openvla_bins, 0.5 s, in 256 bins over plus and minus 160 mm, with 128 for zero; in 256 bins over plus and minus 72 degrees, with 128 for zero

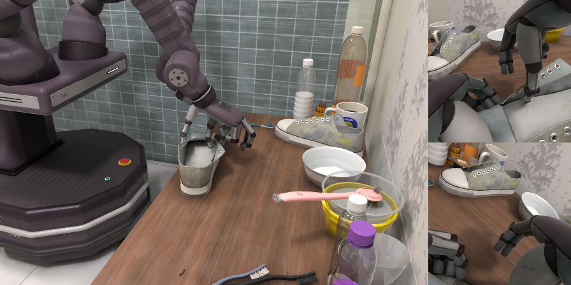R 33 5 1007, 1 82 57, 100 3 -6, 70, tips 14 2 140, 23 87 141, 7 87 140, -8 32 70, -22 32 63. L -35 0 1066, -3 100 -5, -100 -3 6, 96, tips 16 13 140, 21 -98 140, 4 -97 141, -13 -92 136, -28 -94 121. Camera 521, 0 -89 -46

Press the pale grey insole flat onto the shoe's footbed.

120 159 68 116 128 128 167 129 126 127 128 128 128 128 128 128 128 128 128 128 128 128 128 128 128 128 128 128 182 128 128 128 128 128 128 128 128 128 128 128 128 128 128 128
